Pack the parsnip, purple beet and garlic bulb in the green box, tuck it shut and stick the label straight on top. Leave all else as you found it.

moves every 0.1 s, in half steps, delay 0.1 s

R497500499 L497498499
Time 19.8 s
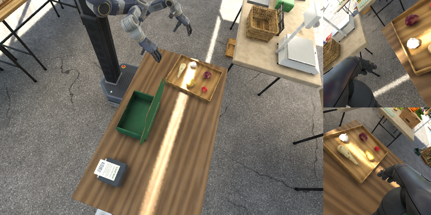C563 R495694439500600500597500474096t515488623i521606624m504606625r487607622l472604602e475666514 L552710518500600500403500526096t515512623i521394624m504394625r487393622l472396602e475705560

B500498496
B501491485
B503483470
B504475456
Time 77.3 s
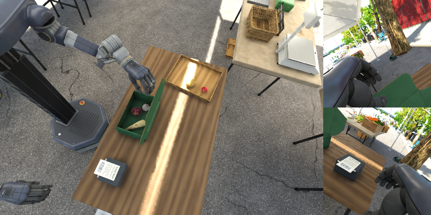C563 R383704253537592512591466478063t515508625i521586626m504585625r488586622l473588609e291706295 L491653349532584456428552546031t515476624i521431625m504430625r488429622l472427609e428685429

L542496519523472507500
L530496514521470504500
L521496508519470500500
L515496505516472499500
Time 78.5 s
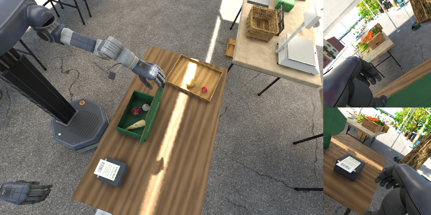C563 R383704253537592512591466478063t515508625i521586626m504585625r488586622l473588609e291706295 L502652353537592488413539529031t515477624i521431625m504430625r488429622l472427609e431666420

B500509501
hold
hold
hold
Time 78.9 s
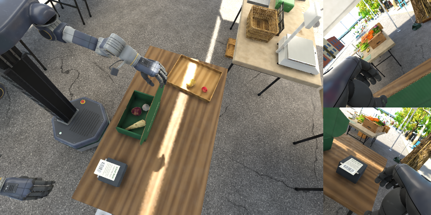C563 R385703257537592511592466478063t515508625i521586626m504585625r488586622l473588609e292706298 L504652357537592487413539529031t515477624i521431625m504430625r488429622l472427609e432667423

hold
hold
hold
hold
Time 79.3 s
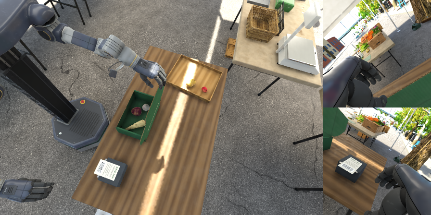C563 R384704256537592512591466478063t515508625i521586626m504585625r488586622l473588609e292706297 L503652356537592488413539529031t515477624i521431625m504430625r488429622l472427609e432666422

hold
hold
R503498505489504509500r500499500e514504496 L499514503t500499500r500502500l500502500
R511496510478510521500t500504500i500498500m500499500r500498500l500499500 L500532504t500495499i500502500m500501500r500504500l500505500
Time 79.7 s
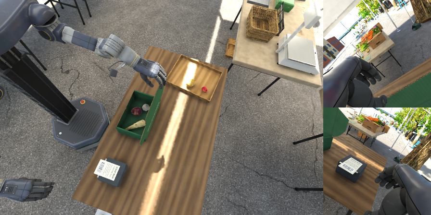C563 R384704256536593511592467478063t515508625i521586626m504585625r488586622l473588609e292706297 L503653356537592487413539529031t515477624i521431625m504430625r488429622l472427609e432666423

R518494515477512524500t500502500e514484477 L501550506t500497500i500503500m500503500r500503500l500503500
R523494514481512523500t500505500i500498500m500498500r500498500l500498500 L500558504t500497500i500501500m500501500r500504500l501505500
R531496516485512521500t500501500 L499554503t501491498i500504499m500503499r500504500
R535496516486512520500t500505500i500497500m500498500r500498500l500498500 L499542503t500497500i500504500m500505500r500504500l500504500
